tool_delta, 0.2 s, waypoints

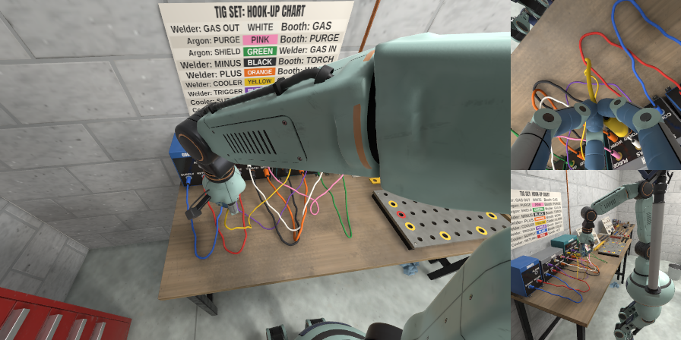R -67 418 276, 2 99 14, -43 -11 89, 0, tips 0 -6 147, 8 5 147, -5 2 148. Base. Head -8 46. Camera 685, 0 72 69, 100 0 0

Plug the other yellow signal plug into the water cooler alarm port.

R545535512499501496539t500526482i467480471m535482468 B500500500
